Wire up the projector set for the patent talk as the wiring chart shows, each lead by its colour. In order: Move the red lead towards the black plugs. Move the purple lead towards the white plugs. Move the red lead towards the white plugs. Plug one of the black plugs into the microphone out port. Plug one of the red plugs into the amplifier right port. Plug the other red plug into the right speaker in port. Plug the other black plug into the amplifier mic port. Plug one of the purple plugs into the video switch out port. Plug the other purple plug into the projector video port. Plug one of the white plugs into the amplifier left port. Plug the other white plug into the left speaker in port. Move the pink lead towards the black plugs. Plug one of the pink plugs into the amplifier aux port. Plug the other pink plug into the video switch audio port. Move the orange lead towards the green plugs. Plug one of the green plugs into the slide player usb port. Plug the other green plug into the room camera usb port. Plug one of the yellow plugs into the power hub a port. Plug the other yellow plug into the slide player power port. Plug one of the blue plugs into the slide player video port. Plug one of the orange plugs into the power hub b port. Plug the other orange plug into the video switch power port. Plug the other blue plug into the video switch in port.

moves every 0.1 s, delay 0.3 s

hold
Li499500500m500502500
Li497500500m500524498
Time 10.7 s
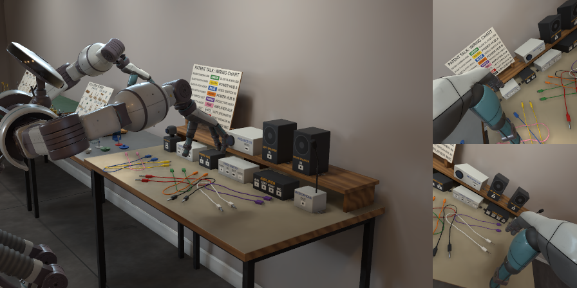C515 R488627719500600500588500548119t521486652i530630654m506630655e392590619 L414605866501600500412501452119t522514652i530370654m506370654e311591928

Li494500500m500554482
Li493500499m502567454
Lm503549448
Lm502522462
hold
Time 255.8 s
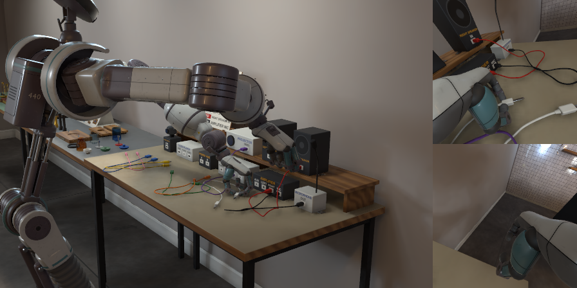C515 R556631668521597515558500419020t524530633i525586635m509554593e498549577 L523688767495596473402500518000t524458633i527430636m509445580e414575830

L493484494500486502500
L493490493500484502500
L493490492500480502500
L490491491500475502500
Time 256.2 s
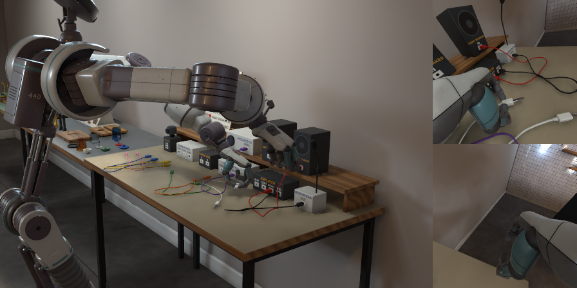C515 R556631668521597515558500419020t524530633i525586635m509554593e498549577 L522679767497596473400499508000t524458633i527430636m509445579e411570833

L490492489500471502500
L492492489501469502500
L495494490500469503500
L497496492500469503500e513515487
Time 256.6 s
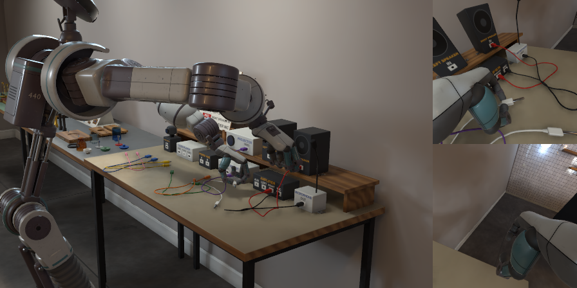C515 R556631668521597515558500419020t524530633i525586635m509554593e498549577 L519675763503596473402496479000t524458633i527430636m509445579e404580835

L500498495499468503500
L503498497499468503500
L506500498499468504500
L508500500499469503500
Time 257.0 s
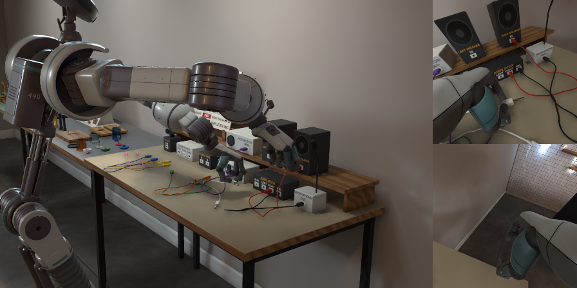C515 R556631668521597515558500419020t524530633i525586635m509554593e498549577 L517673761511596475420493440000t524458633i527430636m509445579e407587831

L508502500499469503500
L509502501498469503500
L508504499498468503500
L508504499498468502500
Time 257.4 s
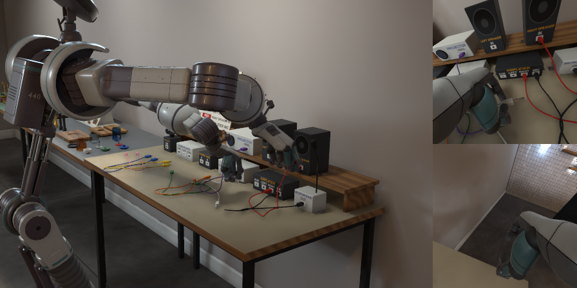C515 R556631668521597515558500419020t524530633i525586635m509554593e498549577 L520672761519596478454489412000t524458633i527430636m509445579e415593823

L506505498498468501500
L505506497498468501500
L504508496498469501500e520506473
L502510495497469501500e523496475
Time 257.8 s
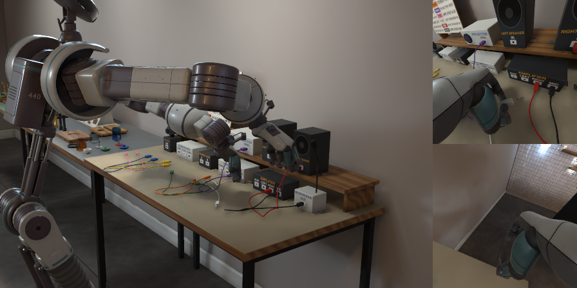C515 R556631668521597515558500419020t524530633i525586635m509554593e498549577 L524673762525595484496485401000t524458633i527429636m509445579e422600813

L502509495498469500500e520498476
L502510494498469500500e518501476
L503515497498473500500e515502478
L508517503499480499500
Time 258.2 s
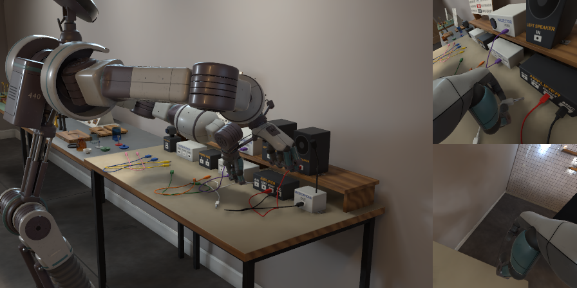C515 R556630668521597515558500419020t524530633i525586635m509554593e498549577 L526676761531595492538480410000t524458633i527429636m509445579e430601803

L509518505499488500500
L507515504
L505507503
L502503501
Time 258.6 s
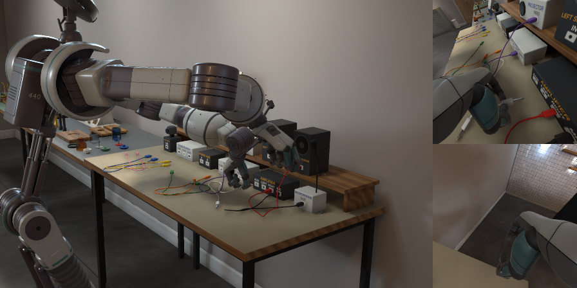C515 R556630668521597515558500419020t524530633i525586635m509554593e498549577 L528682761533594501565478428000t524458633i527429636m509445579e435603795

L501502500
hold
hold
hold
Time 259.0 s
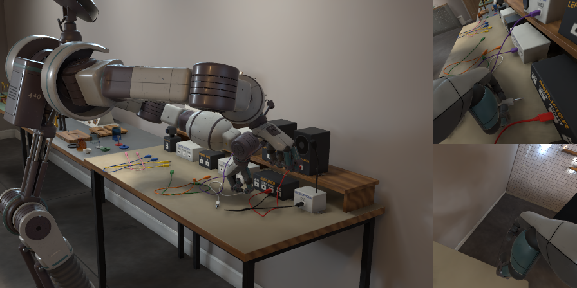C515 R556631668521597515558500419020t524530633i525586635m509554593e498549577 L529685762532595501567478429000t524458633i527429636m509445579e435603793

L501500501
L503499502501500500500
L507499504502500500500
L511499505502500500500
L515499509502499501500
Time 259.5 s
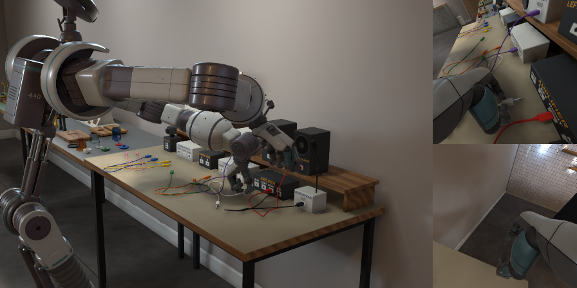C515 R556631668521597515558500419020t524530633i525586635m509554593e498549577 L530685762532595501567478429000t524458633i527429636m509445579e435603793

L517499511502499501500
L516499510
L513500509
L509499507
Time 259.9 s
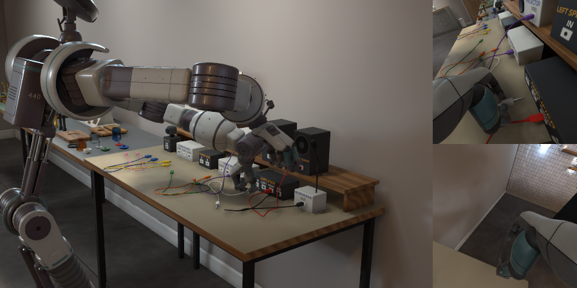C515 R556631668521597515558500419020t524530633i525586635m509554593e498549577 L535685765531595504568481429000t524458633i527430636m509445579e439601788

L506499504
hold
hold
hold
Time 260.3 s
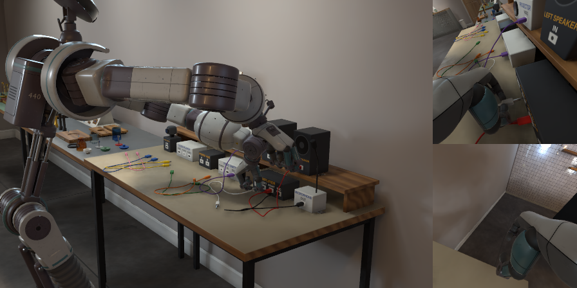C515 R556631668521597515558500419020t524530633i525586635m509554593e498549577 L539684768531595505568481429000t524458633i527429636m509445579e441600786

L501500501
L503500503500499499500
L504500503
L505501503500499500500
L505501503
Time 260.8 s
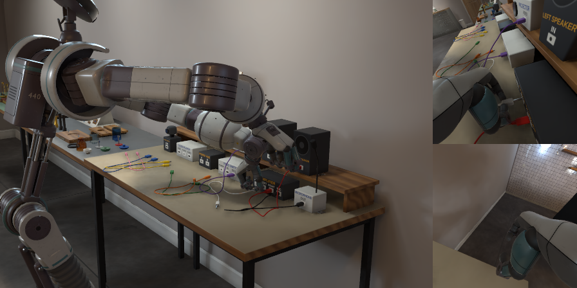C515 R556631668521597515558500419020t524530633i525586635m509554593e498549577 L540684769532595505568481429000t524458633i527429636m509445579e441600786

L505500504
L506499505
L506500504
L506501504
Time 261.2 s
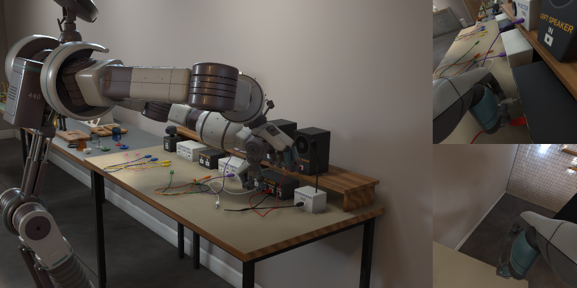C515 R556631668521597515558500419020t524530633i525586635m509554593e498549577 L542684770531595505569481430000t524458633i527429636m509445579e442600784

L506500505
L506500506t506474485i506527480m500499500
L507500505
L507501504
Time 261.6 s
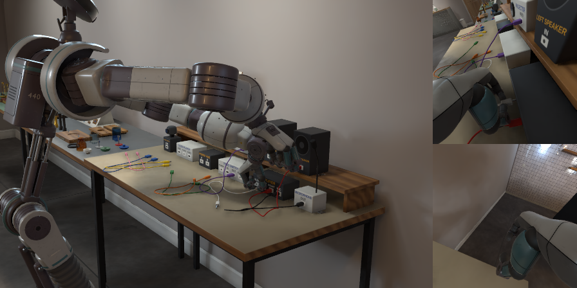C515 R556630668521597515558500419020t524530633i525586635m509554593e498549577 L543684771531595505569481430000t522457633i527429637m509445579e443599783

L506501504
L505500504
L506501504
L506501503500499500500
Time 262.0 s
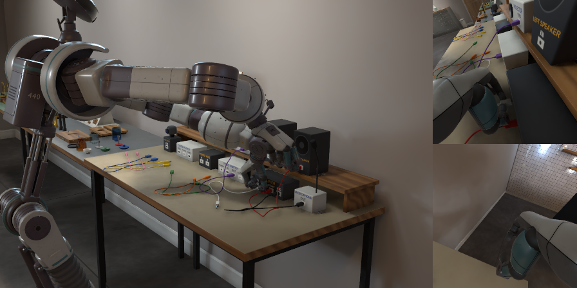C515 R556630668521597515558500419020t524530633i525586635m509554593e498549577 L545684772532595505569481430000t521457633i527429637m509444579e443599781

L506501503
L507501504t509474486i506527479
L507501505t507474485i506527481
hold
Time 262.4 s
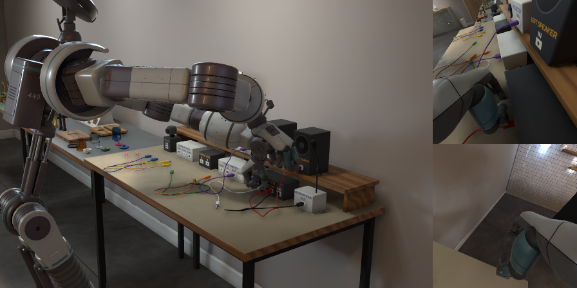C515 R555630668521597515558500419020t524530633i525586635m509554593e498549577 L546684773532595505569481431000t521457632i527429637m509444579e444599780

L504501503
L502501502
L502501501
hold
hold
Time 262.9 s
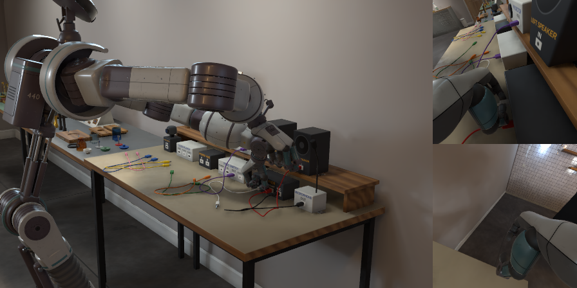C515 R556630668521597515558500419020t524530633i525586635m509554593e498549577 L546684773532595506569481431000t520457632i527429637m509444579e444599780

L500500500500500500500
hold
hold
hold
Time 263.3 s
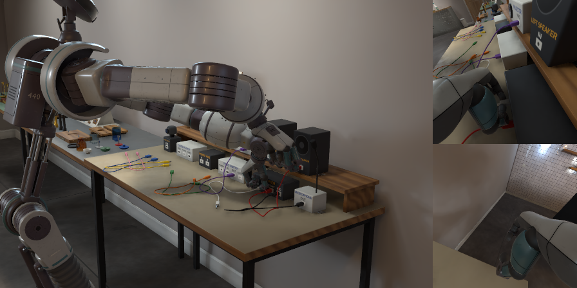C515 R556630668521597515558500419020t524530633i525586635m509554593e498549577 L546684773532595506569481431000t520457632i527429637m509444579e444599780

L500500500500500500500
hold
hold
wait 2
Lt504486493i503515491
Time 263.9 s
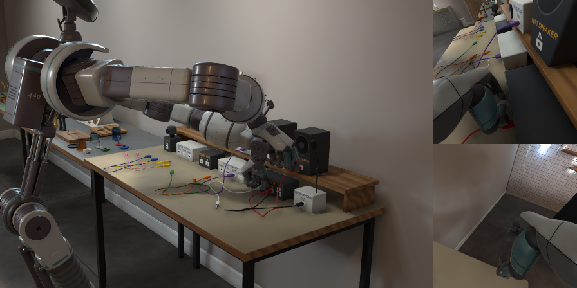C515 R556631668521597515558500419020t524530633i525586635m509554593e498549577 L546684773532594506569481431000t520457632i527429637m509444579e444599781

L502501501t500499500i500501500
L502501501499500501500t500501500i500499500
L502501501
Lt501501500i500499500
Lt501502500
Lt501506500i500495499m500500501
